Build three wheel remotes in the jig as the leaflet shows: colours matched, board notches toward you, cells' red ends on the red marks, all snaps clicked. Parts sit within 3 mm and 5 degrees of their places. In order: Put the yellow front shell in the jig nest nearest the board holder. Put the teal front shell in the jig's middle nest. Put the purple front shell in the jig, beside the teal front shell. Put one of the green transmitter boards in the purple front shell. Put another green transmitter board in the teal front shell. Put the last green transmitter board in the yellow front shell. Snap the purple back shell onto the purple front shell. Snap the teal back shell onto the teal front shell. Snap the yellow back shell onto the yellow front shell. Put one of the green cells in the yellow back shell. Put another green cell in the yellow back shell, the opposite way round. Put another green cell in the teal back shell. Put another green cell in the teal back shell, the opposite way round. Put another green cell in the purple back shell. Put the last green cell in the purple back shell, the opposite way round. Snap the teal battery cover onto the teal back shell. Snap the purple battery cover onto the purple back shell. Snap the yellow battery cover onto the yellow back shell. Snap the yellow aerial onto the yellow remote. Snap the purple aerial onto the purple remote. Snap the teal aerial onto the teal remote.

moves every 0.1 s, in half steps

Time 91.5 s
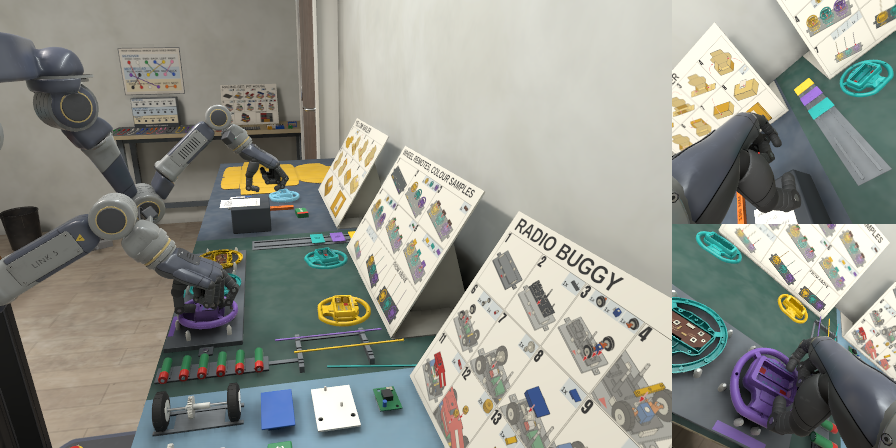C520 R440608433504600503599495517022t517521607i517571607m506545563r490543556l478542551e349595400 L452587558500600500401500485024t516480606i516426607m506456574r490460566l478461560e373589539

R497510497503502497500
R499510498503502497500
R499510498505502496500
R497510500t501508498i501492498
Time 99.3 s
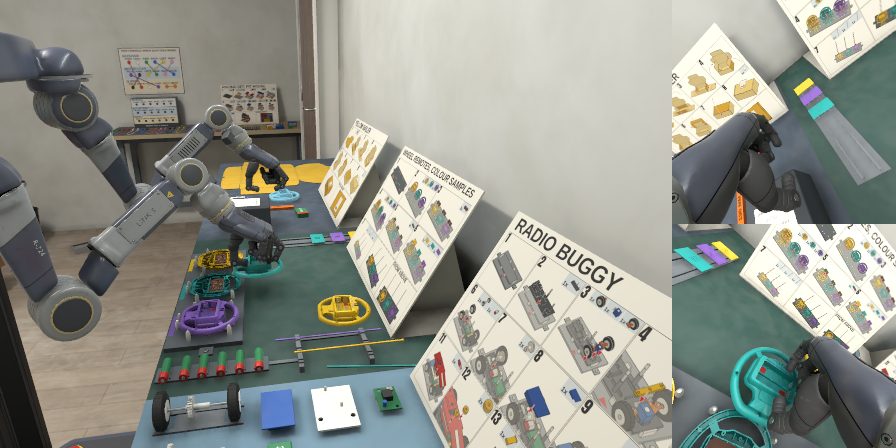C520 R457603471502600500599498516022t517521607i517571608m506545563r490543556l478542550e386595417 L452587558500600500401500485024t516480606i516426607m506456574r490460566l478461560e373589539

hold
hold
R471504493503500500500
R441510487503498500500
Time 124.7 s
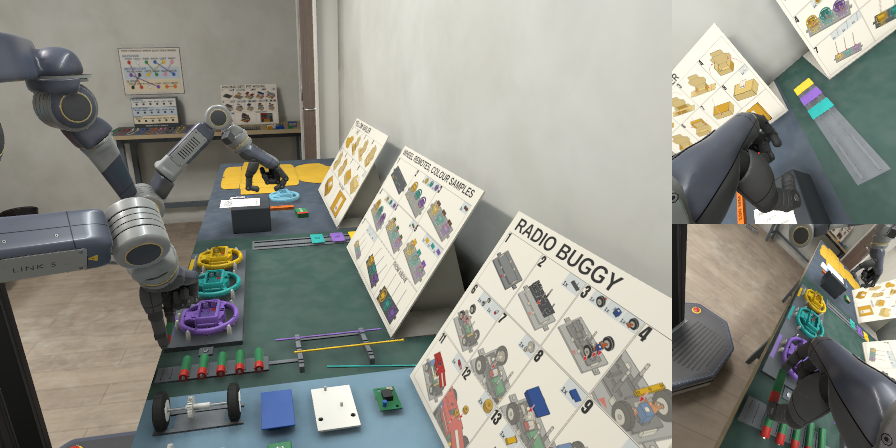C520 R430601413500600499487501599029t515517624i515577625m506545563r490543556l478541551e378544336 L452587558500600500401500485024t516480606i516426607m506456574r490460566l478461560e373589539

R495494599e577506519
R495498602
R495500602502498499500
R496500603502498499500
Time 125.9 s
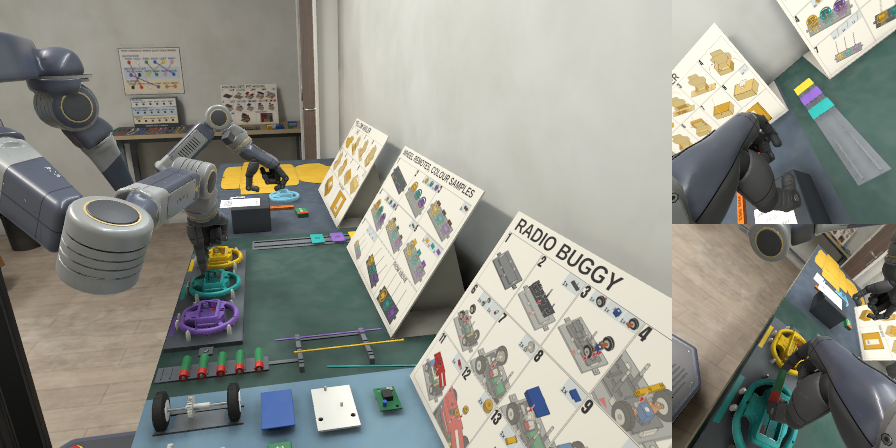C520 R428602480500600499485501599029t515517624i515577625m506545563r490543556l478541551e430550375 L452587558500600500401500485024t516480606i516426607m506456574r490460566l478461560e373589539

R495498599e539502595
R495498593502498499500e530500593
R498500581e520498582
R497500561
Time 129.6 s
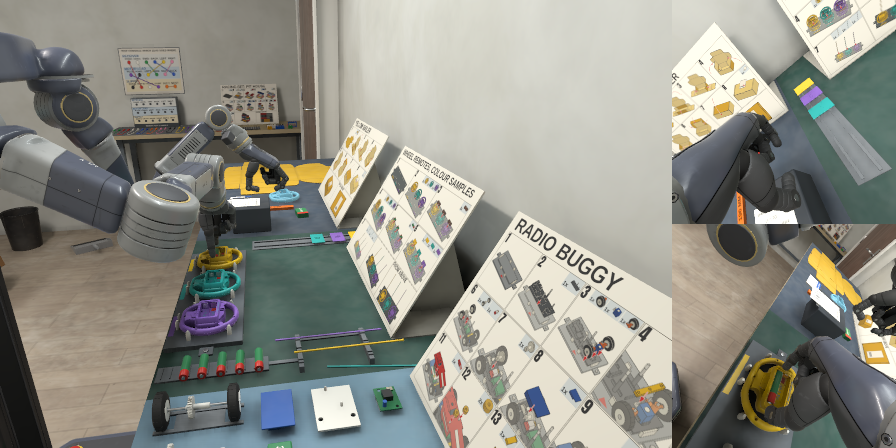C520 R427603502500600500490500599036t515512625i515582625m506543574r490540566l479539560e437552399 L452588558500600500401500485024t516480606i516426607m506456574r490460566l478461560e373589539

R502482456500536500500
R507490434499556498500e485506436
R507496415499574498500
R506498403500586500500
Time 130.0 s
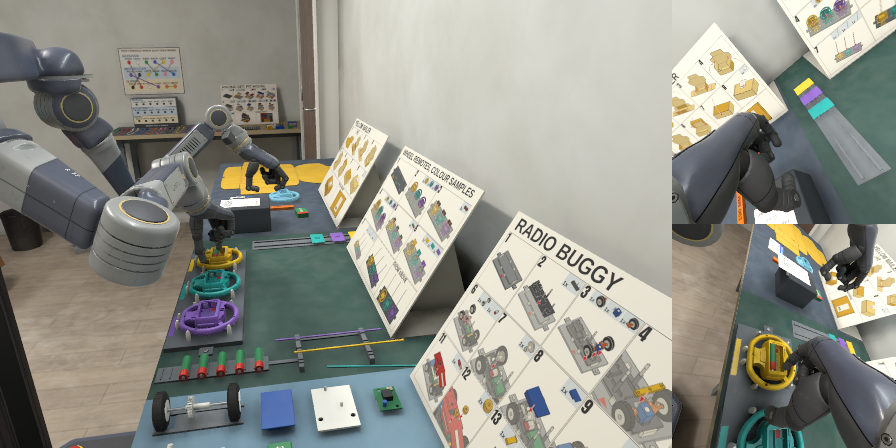C520 R428601487500600500535500594036t515512625i515582625m506543574r490540566l479539560e434554387 L452588558500600500401500485024t516480606i516426607m506456574r490460566l478461560e373589539

R508498398500592500500
R511496399500592500500
R511498399499592498500e451544468
R510500397497592500500e458538481
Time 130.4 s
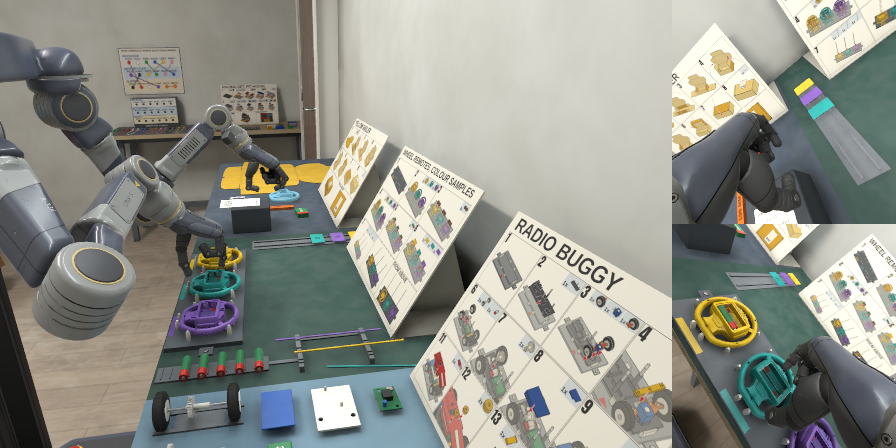C520 R431601465500600501587499550036t515512625i515582625m506543574r490540566l479539560e421565375 L452587558500600500401500485024t516480606i516426607m506456574r490460566l478461560e373589539

R508500396497592500500e460538490
R510500397497592500500e459540495
R506500418497572500500e469530500
R503500445496548501500e481520503
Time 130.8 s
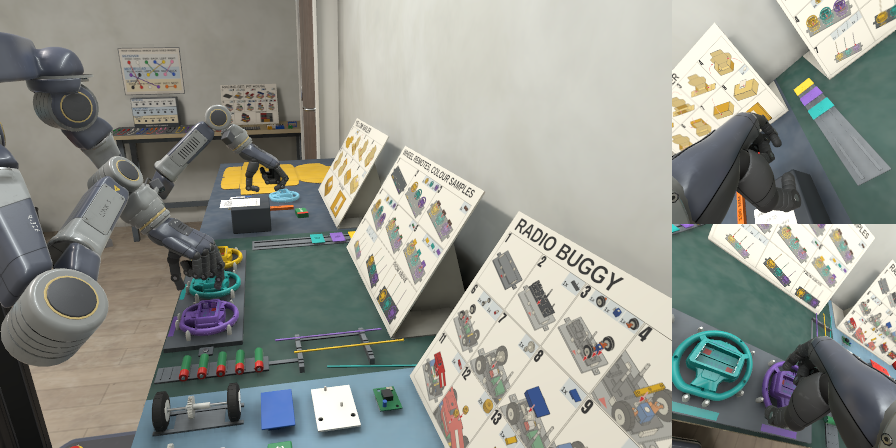C520 R433600446501600501600499494036t515512625i515582625m506543574r490540566l479539560e412573373 L452587558500600500401500485024t516480606i516426607m506456574r490460566l478461560e373589539

R502502459497536503500e487514506
R503502463498532501500
R501502465498530501500e507490496
R500500463498534501500e564426482
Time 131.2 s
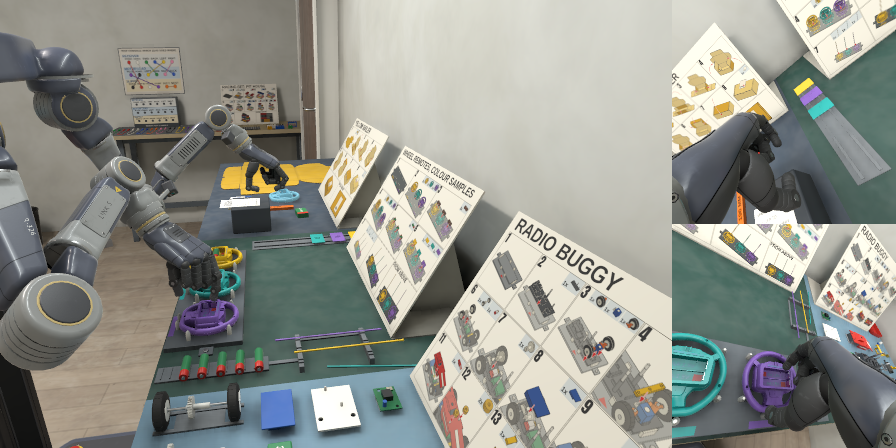C520 R434601438500600501595501470036t515512625i515582625m506543574r490540566l479539560e411574372 L452587558500600500401500485024t516480606i516426607m506456574r490460566l478461560e373589539

R503500448498546501500e597372478
R508498433497558500500e581370481
R508498423500568500500e546392479
R507498413500578500500e519414473
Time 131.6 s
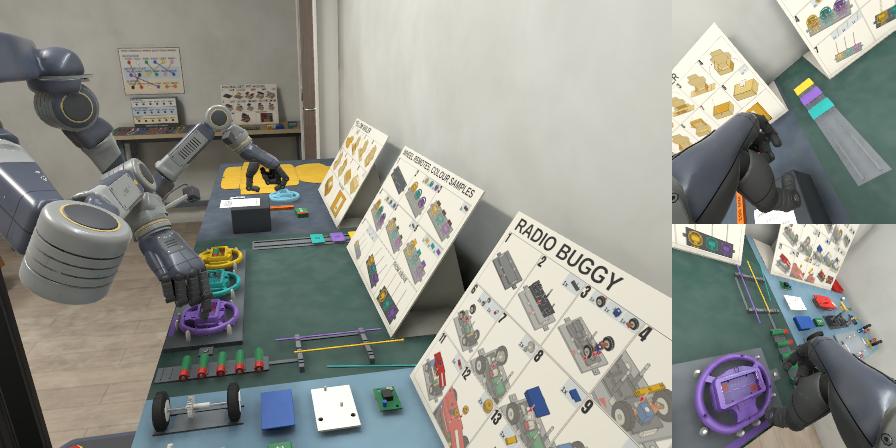C520 R436601424501600501572500431036t515512625i515582625m506543574r490540566l479539560e426549367 L452588558500600500401500485024t516480606i516426607m506456574r490460566l478461560e373589539

R506502405498584501500e499434462
R507508410500580503500e487444461
R505516422500570503500e486452465
R503520442498552501500e491464477
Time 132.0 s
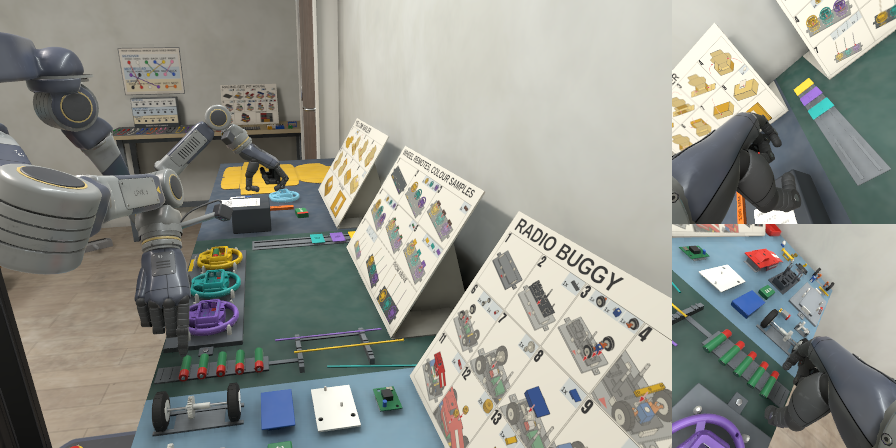C520 R437603406500600500524500403036t515512625i515582625m506543574r490540566l479539560e424536359 L452587558500600500401500485024t516480606i516426607m506456574r490460566l478461560e373589539

R503516463500532500500e494478490
R501508483500516500500e499486496
R499502496e501496502
hold
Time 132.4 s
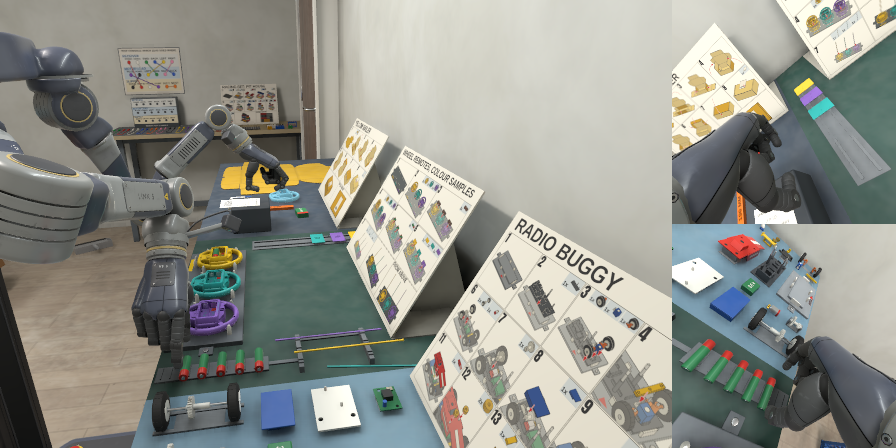C520 R438605402500600500514500401036t515512625i515582625m506543574r490540566l479539560e424533357 L452587558500600500401500485024t516480606i516426607m506456574r490460566l478461560e373589539

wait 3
R498498501
hold
hold
R497514503500498500500
R495528504500496500500
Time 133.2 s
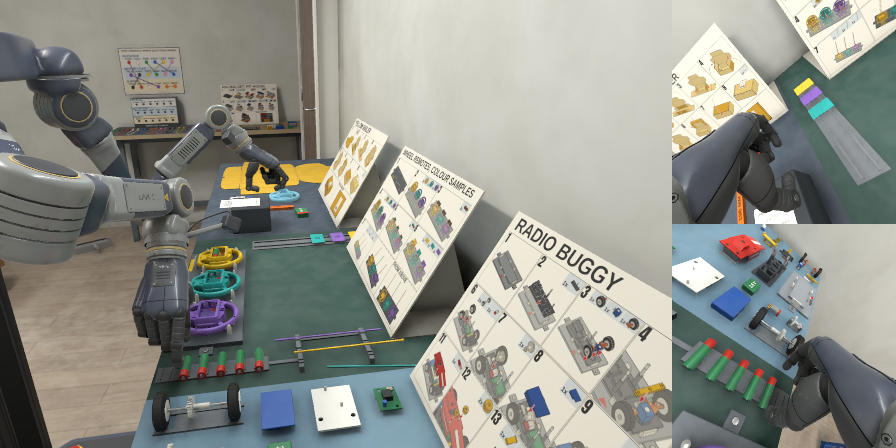C520 R438606403500600500515500401036t515512625i515582625m506543574r490540566l479539560e424534358 L452587558500600500401500485024t516480606i516426607m506456574r490460566l478461560e373589539

R497530503
R498524501
R497520500
R497518500
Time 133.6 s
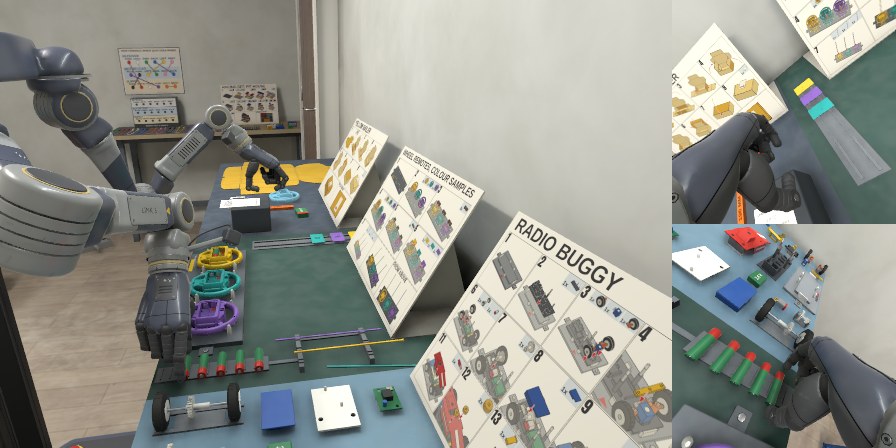C520 R438612403500600500516500401036t515512625i515582625m506543574r490540566l479539560e424537359 L452587558500600500401500485024t516480606i516426607m506456574r490460566l478461560e373589539

hold
hold
Rt500504500i500496500
Rt500505500i500495500
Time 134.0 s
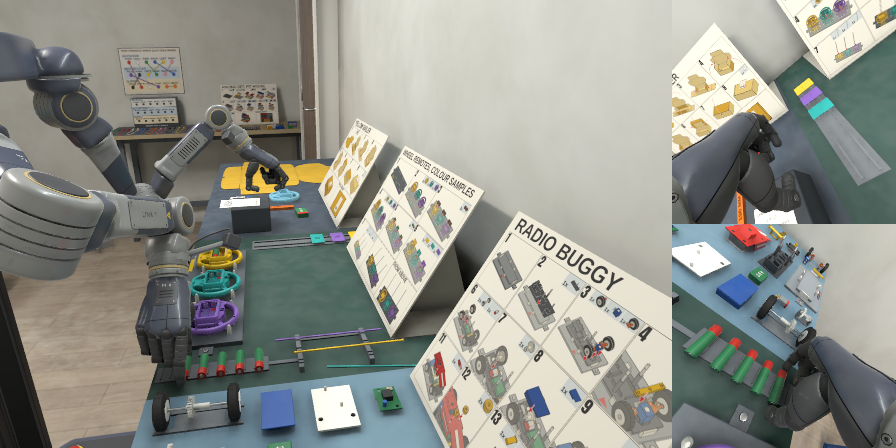C520 R437613403500600500516500401035t515512625i515581625m506543574r490540566l479539560e424538359 L452587558500600500401500485024t516480606i516426607m506456574r490460566l478461560e373589539

Ri500495500
Rt500504500i500495500
Rt500503500i500497500
Rt501508499i501492499m500500498r500501498l500500498
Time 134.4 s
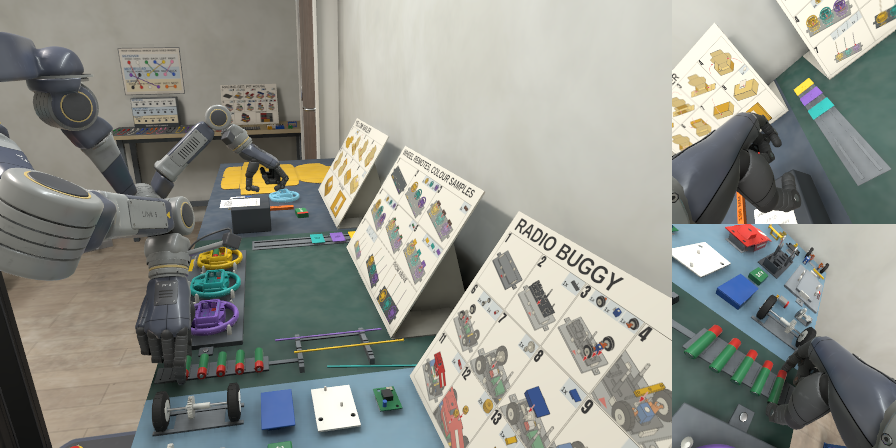C520 R437613403500600500516500401031t515515625i515578625m506543574r490540566l479539560e424538359 L452587558500600500401500485024t516480606i516426607m506456574r490460566l478461560e373589539

R498500501t501514498i501487498m500500497r500500497l501500497
Rt501514498i502486498m500500497r500500497
Rt501515497i502484497m500500497r500500497l501501497
Rm500500497r500500497
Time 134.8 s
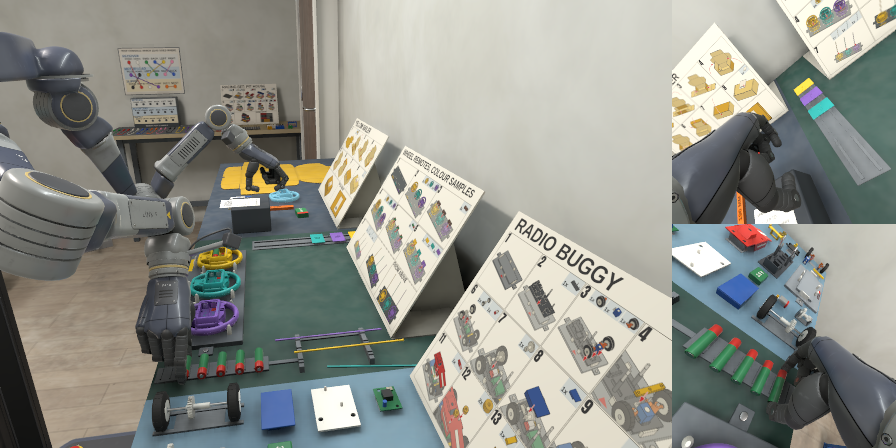C520 R437613403500600500516500401029t515517624i515577625m506544570r490540562l479540556e424538359 L452587558500600500401500485024t516480606i516426607m506456574r490460566l478461560e373589539

Rm500500497r500500497l500500498
Rt501515498m500500497r500500497l500500498
hold
R499498498i501485498m500500497r500501497l500501498
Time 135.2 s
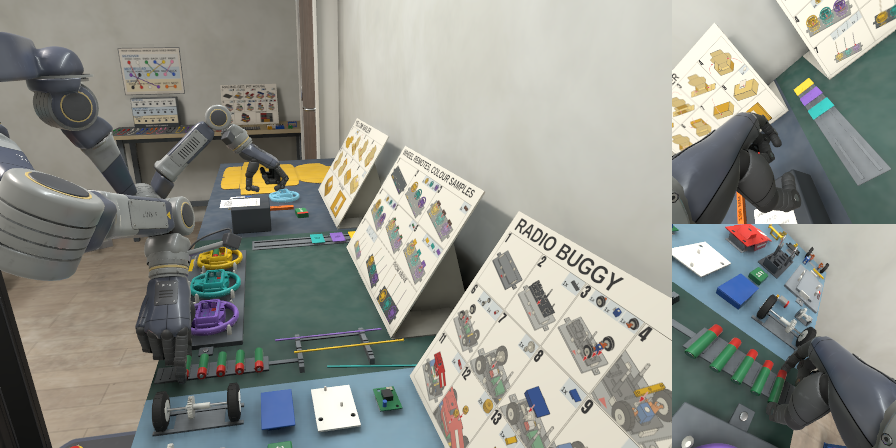C520 R437613403500600500516500401029t515516624i515576625m506544567r490540559l479540554e424538359 L452587558500600500401500485024t516480606i516426607m506456574r490460566l478461560e373589539

R499490498500498500500
R498478501m500500497l500501498
R497464505499496498500m500501498r499501499e507478499
R496456514500488500500e512472508
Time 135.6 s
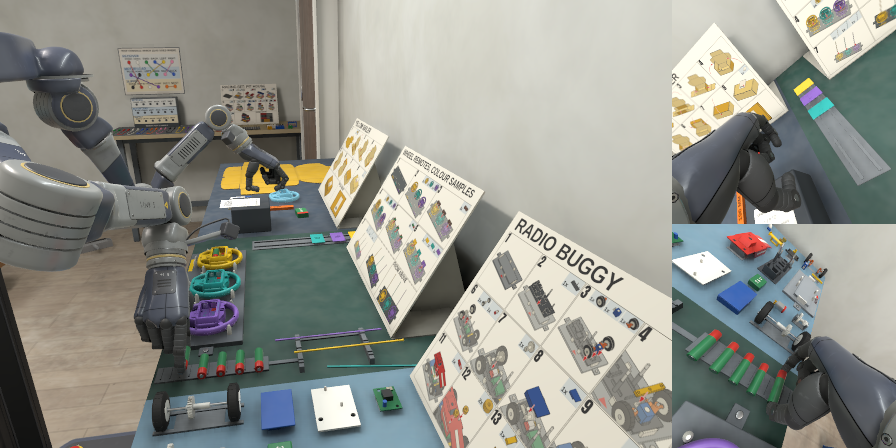C520 R437608404500600500519500402029t515516624i515576625m506544563r490541557l478541551e424535359 L452587558500600500401500485024t516480606i516426607m506456574r490460566l478461560e373589539

R497456539500466500500e525470523
R493462566500442500500m500501499r500502499l500501499e538470541
R493478587500422500500e545474562
R492492599500412500500e544476567
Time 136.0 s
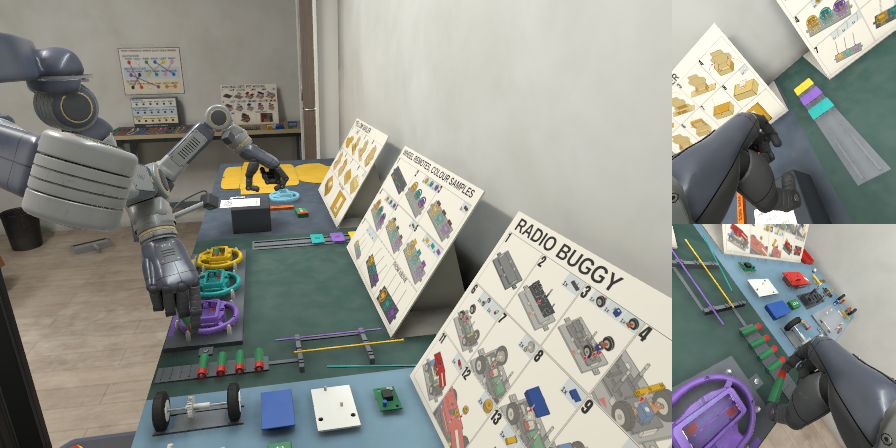C520 R436601419500600500561500421030t515516624i515576625m506545562r490543556l478542551e432529367 L452587558500600500401500485024t516480606i516426607m506456574r490460566l478461560e373589539

R492498602500408500500e538474570
R490500603500408500500e532472565
R490500603500408500500e524468553
R492500602503408500500e514466544
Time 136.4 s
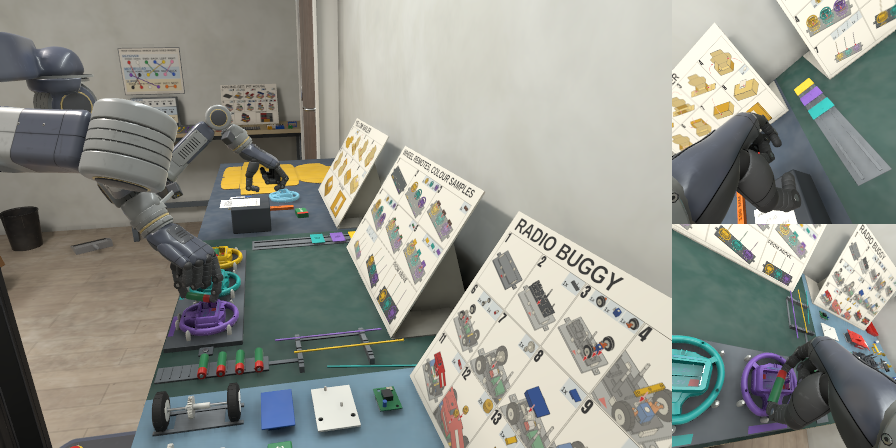C520 R435601442500600499598500479030t515516624i515576625m506545562r490543556l478542551e439523382 L452588558500600500401500485024t516480606i516426607m506456574r490460566l478461560e373589539

R492500602503408500500e509462535
R492498602501408502500e505462525
R492498602500408500500e504462523
R493498603503406500500e500464524
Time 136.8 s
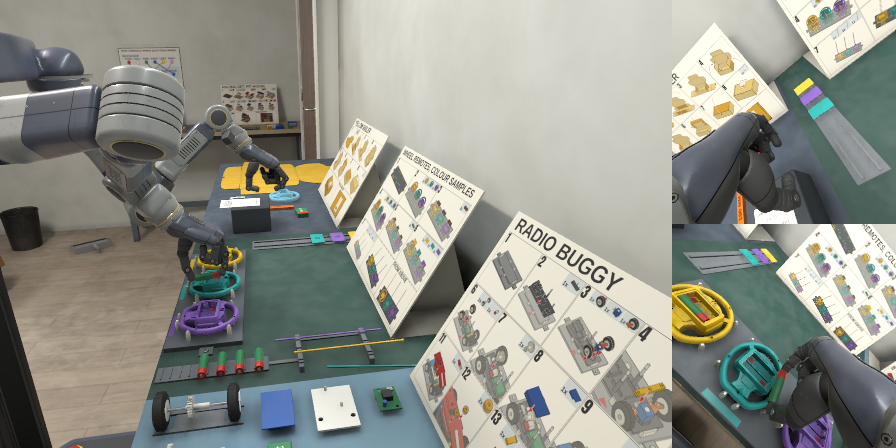C520 R433601464500600499589501547030t515516624i515576625m506545562r490543556l478542551e441515390 L452587558500600500401500485024t516480606i516426607m506456574r490460566l478461560e373589539

R495500602503406500500e501458526
R494500600501408502500e501452541
R494500597501410502500e496440572
R494500595501414502500e487426598
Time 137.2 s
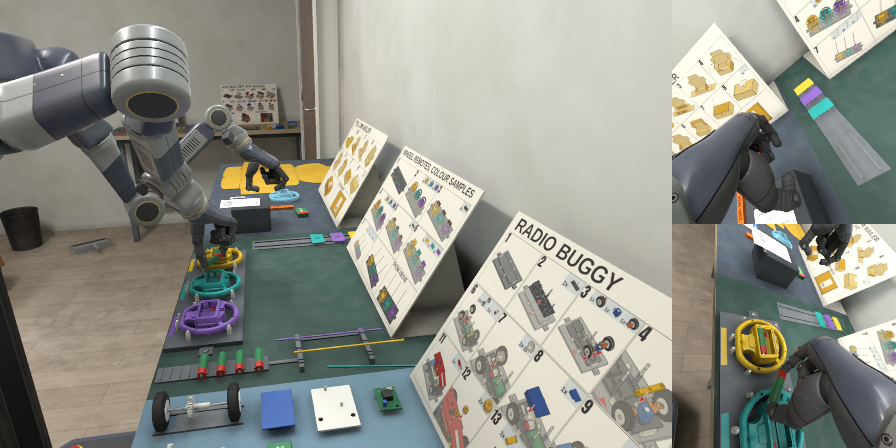C520 R431602486500600498538502592030t515516624i515576625m506545562r490543556l478542551e441504401 L452588558500600500401500485024t516480606i516426607m506456574r490460566l478461560e373589539

R494498579503428503500e472420616
R498494557504452502500e460426610
R506490529506480498500e471456564
Re490486519
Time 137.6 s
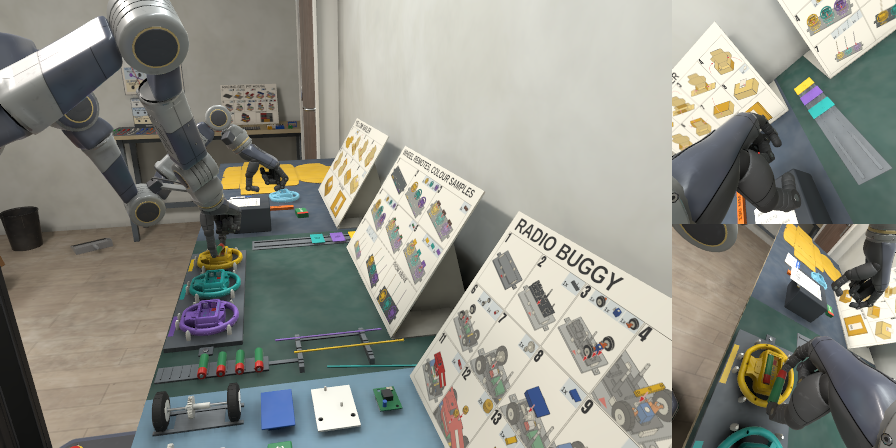C520 R431602497501600499509500600030t515516624i515576625m506545562r490543556l478542551e434490422 L452588558500600499401500485024t516480606i516426607m506456574r490460566l478461560e373589539

Re500500500
Re502502499
R499500498e500502503
hold
